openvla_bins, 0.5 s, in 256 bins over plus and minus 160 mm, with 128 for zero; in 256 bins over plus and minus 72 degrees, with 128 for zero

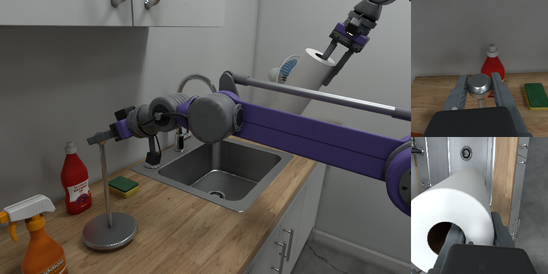R 315 -163 793, -37 73 58, 70 63 -34, 29. L -256 2 700, -80 21 56, 49 -30 82, 31. Camera 553, 3 -93 -37

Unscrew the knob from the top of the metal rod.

128 128 128 128 128 128 83 196 132 122 128 128 128 0
